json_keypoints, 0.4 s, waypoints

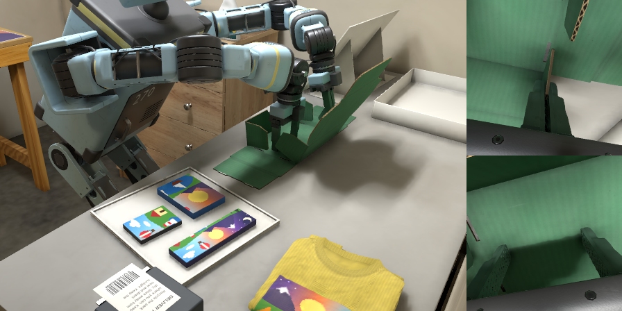R 513 56 15, 1 0 -100, 21 98 0, 85. L 598 201 71, 31 -7 -95, 21 98 0, 2. Base. Camera 859 -1009 591, -37 79 -49, 90 44 3
{"right": {"points": [511.8, 56.4, 134.8, 501.6, 5.3, 14.6, 523.7, 107.7, 14.9]}, "left": {"points": [560.1, 208.9, 184.3, 600.1, 211.9, 70.6, 595.3, 190.1, 70.6]}, "base": [0.0, 0.0, 0.000]}

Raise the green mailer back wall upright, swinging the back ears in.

{"right": {"points": [513.5, 53.2, 118.6, 502.3, 3.7, -2.0, 526.5, 105.5, -0.7]}, "left": {"points": [519.7, 216.7, 148.8, 580.5, 212.7, 44.9, 575.9, 193.2, 44.9]}, "base": [0.3, -0.3, 0.000]}
